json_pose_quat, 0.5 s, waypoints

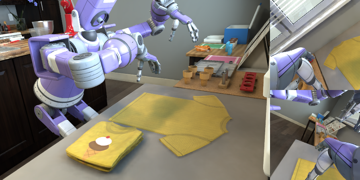R 372 101 124, -9 12 -99, 23 97 10, 96, tips 15 -12 123, 21 106 124, 4 106 125, -13 107 122. L 499 242 276, 0 0 -100, -100 0 0, 96, tips 15 12 123, 21 -106 124, 4 -106 125, -13 -107 122. Base. Camera 844 -795 442, -48 80 -36, 86 50 -5
{"right": {"position": [0.372, 0.101, 0.124], "rotation": [0.053, -0.113, -0.991, -0.056], "gripper": 0.096, "thumb": [0.015, -0.012, 0.123], "index": [0.021, 0.106, 0.124], "middle": [0.004, 0.106, 0.125], "ring": [-0.013, 0.107, 0.122]}, "left": {"position": [0.499, 0.242, 0.276], "rotation": [0.000, 0.707, -0.707, -0.001], "gripper": 0.096, "thumb": [0.015, 0.012, 0.123], "index": [0.021, -0.106, 0.124], "middle": [0.004, -0.106, 0.125], "ring": [-0.013, -0.107, 0.122]}, "base": [0.000, 0.000, 0.000]}

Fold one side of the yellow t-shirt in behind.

{"right": {"position": [0.355, 0.117, 0.103], "rotation": [0.005, -0.047, -0.999, -0.002]}, "left": {"rotation": [0.000, 0.707, -0.707, 0.000]}}
